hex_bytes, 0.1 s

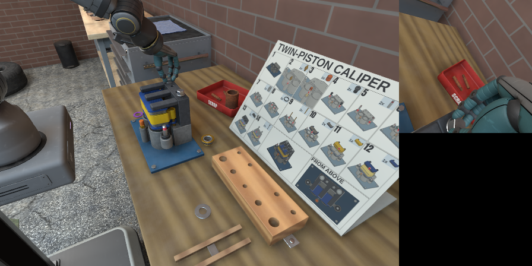R -101 282 633, 0 100 0, 65 0 76, 10, tips 13 27 104, 19 49 105, 5 51 106. Base. Camera 457, -2 62 79, 100 3 0

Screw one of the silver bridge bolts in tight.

8028058008007FA939FFF800800800800800800800800800800800800
